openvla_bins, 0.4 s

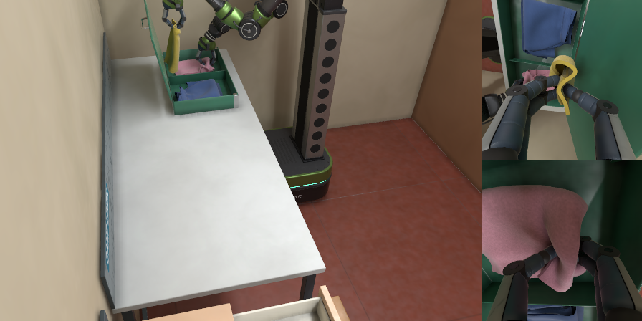R -183 -503 2319, -9 78 63, 97 -6 22, 7, tips 0 -11 141, 12 14 145, -12 13 145. L -295 -600 1980, -1 76 65, -96 18 -23, 1, tips 0 8 141, 12 -10 145, -12 -9 143. Base. Camera 1953, 1 -76 -65

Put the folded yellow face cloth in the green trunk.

131 122 125 135 147 107 60 128 101 140 128 151 136 128 151 136 128 128 128 128 128 128 0 128 128 128 128 128 128 128 128 128 128 128 128
